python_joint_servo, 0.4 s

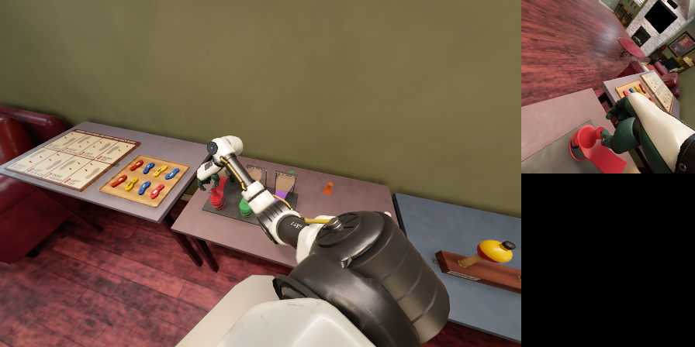R joints 31 15 83 48 -92 -55, 544 -236 163, 4 2 -100, 50 87 3, 9, tips 13 35 121, 15 74 126, 7 44 74, -10 40 66, -21 39 59. Torso joints 434. Base. Head -44 46. Camera 48 -53 758, 50 -48 -72, -69 -72 0
arm.servo_j([0.536, 0.270, 1.455, 0.833, -1.605, -0.956])
arm.gripper.move(0.009)
arm.move_thumb(0.013, 0.035, 0.121)
arm.move_index(0.015, 0.074, 0.126)
arm.move_middle(0.007, 0.044, 0.074)
arm.move_ring(-0.010, 0.040, 0.066)
arm.move_little(-0.021, 0.039, 0.059)
torso.move(0.434)
base.move(0.000, 0.000, 0.000)
head.move(-0.767, 0.808)

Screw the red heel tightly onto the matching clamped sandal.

arm.servo_j([0.492, 0.296, 1.400, 0.856, -1.564, -0.999])
arm.gripper.move(0.056)
arm.move_thumb(0.025, -0.013, 0.122)
arm.move_index(0.016, 0.074, 0.126)
arm.move_little(-0.022, 0.040, 0.059)
head.move(-0.765, 0.808)
